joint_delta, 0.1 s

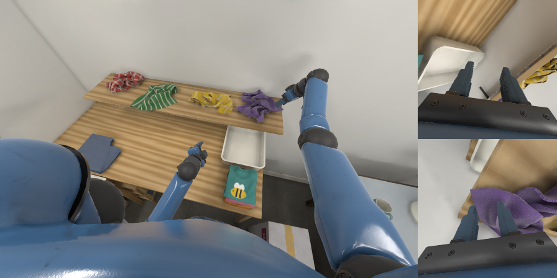R joints 6 65 38 18 -86 -46, 807 -227 1175, 31 27 -91, -65 76 0, 36. L joints -18 -20 132 -17 -60 -41, 470 147 1070, 82 0 -57, 50 49 71, 50. Torso joints 801. Base. Camera 101 18 1716, 56 14 -82, 24 -97 0

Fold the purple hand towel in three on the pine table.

R497504479494520501500 L501501499501500499500
